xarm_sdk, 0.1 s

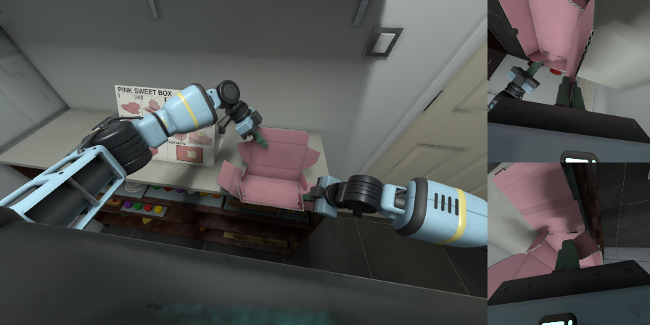R 450 -156 890, 38 37 -85, -92 17 -35, 0. L 578 7 1006, -10 -65 -76, 99 -2 -12, 3. Base. Head 9 49. Camera 120 12 1418, 65 10 -75, 15 -99 0
right.set_servo_cartesian([449.6, -155.9, 889.8, -157.8, 23.8, -91.0])
right.set_gripper_position(0)
left.set_servo_cartesian([577.8, 6.6, 1006.1, -171.1, 40.1, 94.8])
left.set_gripper_position(20)
base.move(0.0, 0.0, 0.0)
head.move(8.7, 48.7)

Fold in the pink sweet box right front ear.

right.set_servo_cartesian([445.4, -127.0, 890.5, -157.7, 23.8, -91.0])
left.set_servo_cartesian([577.8, 6.4, 1005.6, -171.0, 40.3, 95.0])
left.set_gripper_position(0)
base.move(-0.1, 0.0, 0.0)
